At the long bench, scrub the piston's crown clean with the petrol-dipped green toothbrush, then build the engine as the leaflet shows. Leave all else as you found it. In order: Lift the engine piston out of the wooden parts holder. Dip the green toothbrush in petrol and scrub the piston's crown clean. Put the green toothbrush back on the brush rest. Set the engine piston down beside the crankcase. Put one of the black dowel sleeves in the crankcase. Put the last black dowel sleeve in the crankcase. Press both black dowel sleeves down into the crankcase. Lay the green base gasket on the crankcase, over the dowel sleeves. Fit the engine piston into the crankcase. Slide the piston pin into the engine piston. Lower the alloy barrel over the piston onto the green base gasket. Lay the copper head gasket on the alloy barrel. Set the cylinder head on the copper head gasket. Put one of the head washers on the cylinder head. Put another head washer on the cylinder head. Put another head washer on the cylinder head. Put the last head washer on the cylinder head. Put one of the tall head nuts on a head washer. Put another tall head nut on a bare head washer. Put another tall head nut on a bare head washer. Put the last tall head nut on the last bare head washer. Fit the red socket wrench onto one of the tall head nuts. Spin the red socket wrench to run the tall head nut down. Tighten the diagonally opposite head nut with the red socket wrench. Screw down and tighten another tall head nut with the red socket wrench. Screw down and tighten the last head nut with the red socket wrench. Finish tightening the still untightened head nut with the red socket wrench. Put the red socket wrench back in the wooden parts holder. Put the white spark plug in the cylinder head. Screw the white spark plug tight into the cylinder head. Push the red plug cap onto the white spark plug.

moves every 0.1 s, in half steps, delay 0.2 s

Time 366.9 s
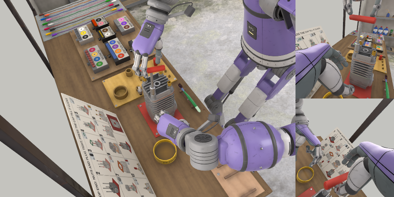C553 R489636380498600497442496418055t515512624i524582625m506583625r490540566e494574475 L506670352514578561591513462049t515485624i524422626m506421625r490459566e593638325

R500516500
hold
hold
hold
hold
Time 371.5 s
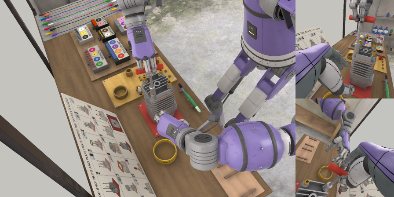C553 R488639383501600497520496402011t515534624i524560626m506560625r490541558e485593481 L506670352514578561591514462049t515485624i524422626m506421625r490459566e593638325

R499474502500506500500r500501498
R500474504499516502500
R503480508499530502500e513460516 Le500502500
R505484513500542500500e519446523
R507486520500552500500
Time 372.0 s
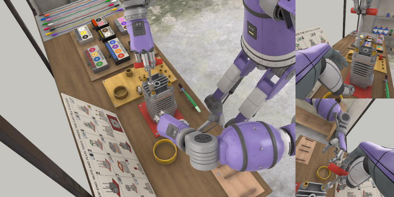C553 R488633384500600496508496400011t515533624i524560626m506560625r490542556e487588484 L506670352514578561591514462049t515485624i524422626m506421625r490459566e593638325

R508488523500556500500
R509492525501558498500
R509492525500560500500
R510494528500562500500e530450500
R511496526500560500500e520468493
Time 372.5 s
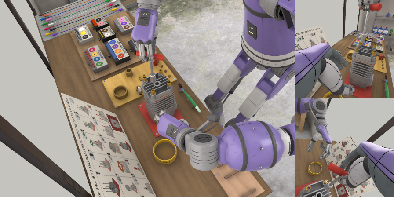C553 R490631390499600497457496410011t515533624i524560626m506560625r490542556e493573488 L506670352514578561591514462049t515485624i524422626m506421625r490459566e593638325

R511498526500558500500e512482486
R509498525500560500500e506490481
R509500525501560498500e504492474
R511502526501560498500
R509502525500558500500e507492466
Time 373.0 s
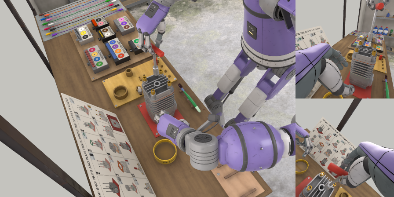C553 R493630398497600498416496446011t515533624i524560626m506560625r490542556e497568485 L506670352514578561591513462049t515485624i524422626m506421625r490459566e593638325

R509504525500560500500t503518494r500501500e503500462
R509508525501560498500e506496459
R507510520502554501500e512488460
R507514516502546501500e512492462
R504512510500536500500
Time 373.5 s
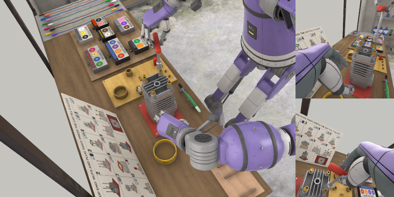C553 R495632404496600499400496497011t515533624i524560626m506560625r490543556e499566475 L506669352514578560591514462049t515485624i524422626m506421625r490459566e593638325

R502508505500524500500
R501506503501512498500
hold
R500498500500502500500
R500498500
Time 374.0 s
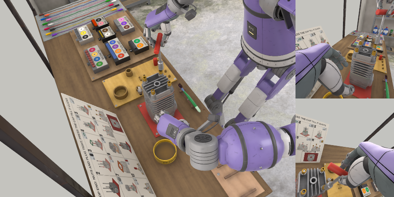C553 R496634406497600500401497517011t515533624i524560626m506560625r490543556e500566470 L506670352514578561591513462049t515485624i524422626m506421625r490459566e593638325

hold
R499502497
R498504495497502501500
R497506497
R501504498
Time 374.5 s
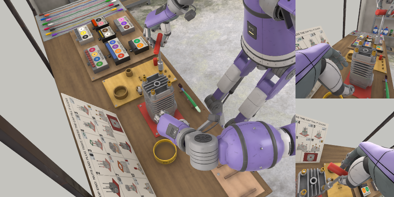C553 R495635405496600499402496518011t515533624i524560626m506560625r490543556e500566470 L506670352514578561591513462049t515485624i524422626m506421625r490459566e593638325

R500504500
R500506500
R500508500
R500510500
R500508500
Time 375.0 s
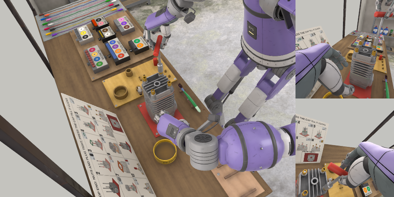C553 R495636405496600499402496519011t515533624i524560626m506560625r490543556e499567469 L506670352514578561591513462049t515485624i524422626m506421625r490459566e593638325

hold
hold
Rt503517494m499493497
R503498503501500507500t502508498i499495499m500497499
R505498504503500514500t500499500i500501500m501500500
R506496502504500517500m500501500
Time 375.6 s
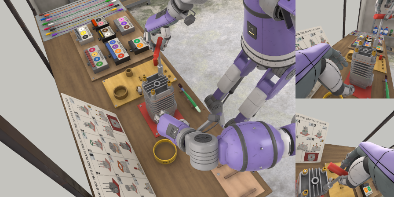C553 R495638405495600499402496519011t515533624i524560626m506560625r490543556e500567468 L506670352514578561591513462049t515485624i524422626m506421625r490459566e593638325

R504494500506500518500t500499500i500501500m500501500
R503492497505500519500t500499500i500502500m500502500
R502494490505500519500t500498500i500503500m500503500
R497494481505500519500t500492499i500509499m500509499r500498504
R493494475504502517500t500487500i500513500m500514500r500499505
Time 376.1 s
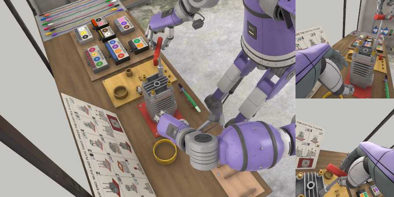C553 R496636405479598503404479518016t515531625i524562626m507563625r490543556e504564461 L506670352514578561591513462049t515485624i524422626m506421625r490459566e593638325

R494496482502500510500t500484499i500517499m500517500r500499505
Rt500487500i500513500r500499506
hold
Rr500499504
hold
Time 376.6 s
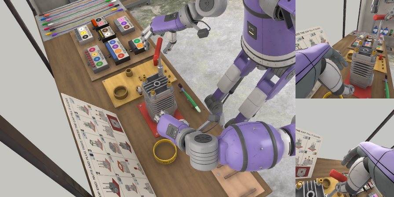C553 R494635402469595506407469517053t515513624i524581625m507582625r490541563e507564456 L506670352514578561591513462049t515485624i524422626m506421625r490459566e593638325

hold
R478500486500492500500e497498507
R453500478500482500500e485506520
R434500492500474500500e460522550
R431502519500470500500e449528583
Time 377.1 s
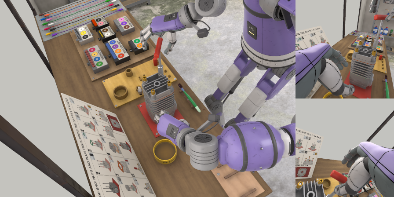C553 R491635400469595504406469513056t515511624i524583626m507583625r490540566e505564458 L506670352514578561591514462049t515485624i524422626m506421625r490459566e593638325

R452500549498468499500e461514605
R488500566498468499500e476506609
R529498560499466502500e480514596
R562502539500468500500e488516560
R572502497500470500500t499500500
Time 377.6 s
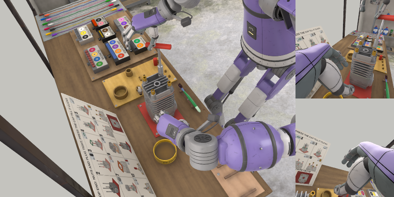C553 R481635409469595495406469487056t516511624i524583626m507583625r490540566e496569483 L506669352514578560591514462049t515485624i524422626m506421625r490459566e593638325

R568500461500468500500
R541500432500468500500
R507502421501468498500t500499500e496508468
R469502429501468498500e488518497
R439500453500468500500e480530533
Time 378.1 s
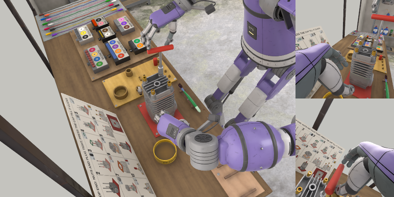C553 R496635401472595486414469459056t514511624i524583626m507583625r490540566e495570479 L506670352514578560591514462049t515485624i524422626m506421625r490459566e593638325

R432502498498468499500t501500500e480534574
R438498535498468499500e489530606
R470500561498468499500e500532615
R507502572500468500500e511530615
R547500554500470500500t499500500e515518584
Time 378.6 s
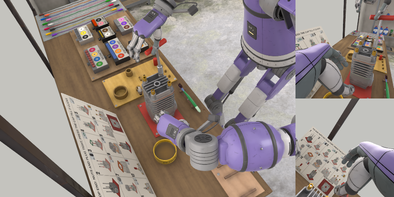C553 R482635398478595479430470435057t516510624i524583626m507583625r490540566e492578499 L506670352514578561591514462049t515485624i524422626m506421625r490459566e593638325

R574500526500468500500e511510546
R578500485500468500500e502494496
R562502450500468500500e492486458
R528502427501468498500e487490443
R495502424501468498500e487498447
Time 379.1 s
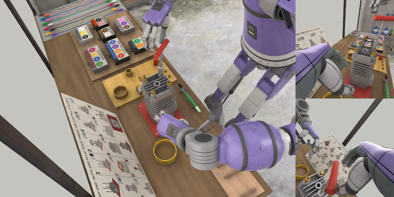C553 R497635404484595473452469418056t514511624i524583626m507583625r490540566e494579506 L506669352514578560591514462049t515485624i524422626m506421625r490459566e593638325

R460502445501468498500t501501500e494498472
R438498477498470499500e501500503
R441500512498472499500e503508529
R453500539498474499500e506512548
R475498555497474501500e504534564
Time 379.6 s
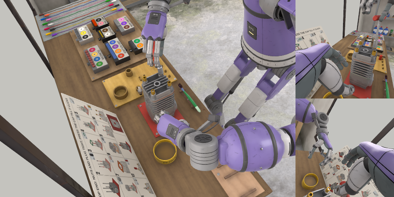C553 R491636391494595471478470407057t516511624i524583626m507583625r490540566e493579501 L506670352514578561591513462049t515485624i524422626m506421625r490459566e593638325

R510500565499472502500e503556577
R545502560500468500500e506552565
R573500537500466500500
R581502499502466501500
R569502459502468501500t500499500
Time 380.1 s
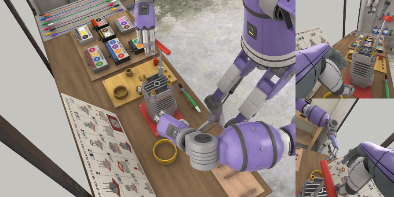C553 R493636405501595468503468405055t515512624i524583626m507583625r490540566e494589517 L506669352514578560591514462049t515485624i524422626m506421625r490459566e593638325

R540502434500468500500
R499502428500468500500
R464502446501468498500
R438500477500468500500e479552457
R436500514498468499500e488546482
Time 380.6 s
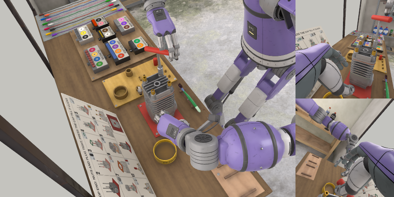C553 R503636393510595471531470410057t515510624i524583626m507583625r490540566e486596500 L506670352514578560591513462049t515485624i524422626m506421625r490459566e593638325

R454500553498468499500e498536516
R483502573500468500500
R521500576499468502500
R554502557500468500500t500499500
R578500526502466501500e500500500
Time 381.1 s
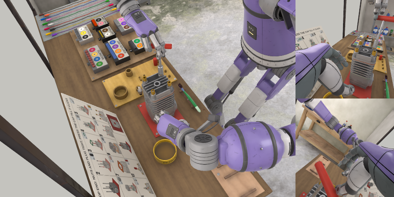C553 R493636402519595475556469423056t515512624i524583626m507583625r490540566e485605503 L506669352514578560591514462049t515485624i524422626m506421625r490459566e593638325

R574500487502468501500t501499500e492494466
R555500460500472500500e487496436
R530502449501476498500e487500426
R508500454500482500500
R498502469500488500500t500501500
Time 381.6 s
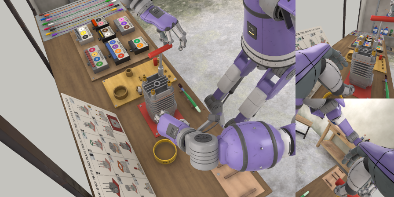C553 R510636403525595481576469442058t515510624i524583626m507583625r490540566e484605493 L506670352514578560591513462049t515485624i524422626m506421625r490459566e593638325

R497500486500494500500
hold
Rt499502500
hold
R499492497i500499500
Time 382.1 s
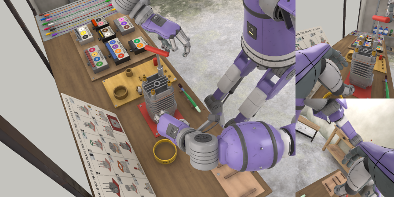C553 R510636397526595483580469448057t516510624i524583626m507583625r490540566e483606487 L506670352514578560591514462049t515485624i524422626m506421625r490459566e593638325

R498476499
R495468502501492503500t498501500
R486474507501476509500
R475488509503460514500e504482454
R464498513503448519500t500499500e506480440
R461504516503442523500e508482434
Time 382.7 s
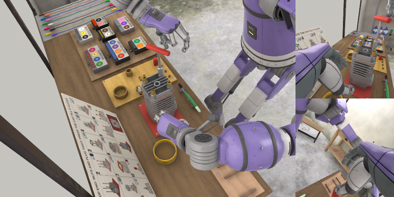C553 R508631398524596487586473458055t514512624i524582626m507583625r490540566e483602481 L506670352514578560591513462049t515485624i524422626m506421625r490459566e593638325

R460508518505438524500e512484434
R465506518506442522500e514482441
R468506515504448521500
R475512513502460516500
R484520508502474512500
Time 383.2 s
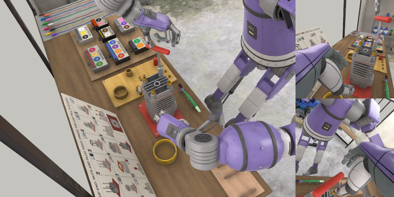C553 R497632403509600499599491507056t514511624i524582626m507583625r490540566e486598466 L506670352514578561591513462049t515485624i524422626m506421625r490459566e593639325

R491532505502486505500
R496534500
R498526499
R500514500
hold
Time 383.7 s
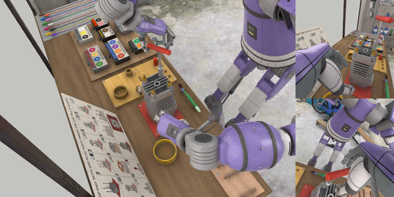C553 R494639405502600501597498524056t514511624i524582626m507583625r490540566e486601464 L506670352514578561591513462049t515485624i524422626m506421625r490459566e593638325

hold
hold
R501498503500508500500
R503498503500518500500e496494520
R506498507500532500500
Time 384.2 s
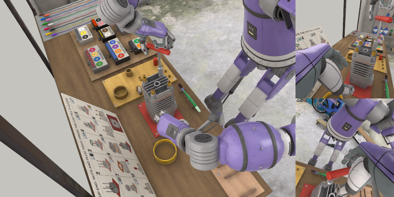C553 R494640405502600501598498522056t514511624i524582626m507583625r490540566e486602465 L506670352514578561591514462049t515485624i524422626m506421625r490459566e593638325

R507500509500546500500
R507502509500556500500e490498565
R506500507500562500500e494492571
R505498504500564500500
R504498502498566499500t501501500
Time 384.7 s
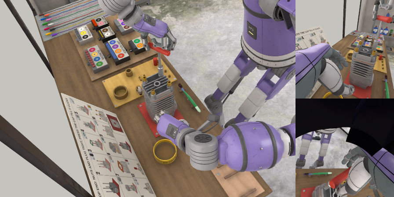C553 R496640407502600500598499478056t514511624i524582626m507583625r490540566e484600479 L506670352514578561591513462049t515485624i524422626m506421625r490459566e593638325

R503500499498568499500
R503500499500568500500e507486561
R503498499500568500500m499499500
R503498499498566499500t502502500
R503500499498568499500e515472547
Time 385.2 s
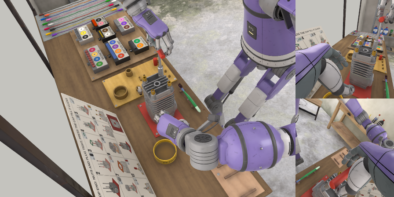C553 R496639407501600499567499426057t514510624i524582626m507583625r490540566e485598495 L506670352514578561591514462049t515485624i524422626m506421625r490459566e593638325

R503500499500568500500
R503498497500568500500t503502500
R502498496498566499500e520454519
R502500496499568497500m500498500
R502498496501570498500t505502500
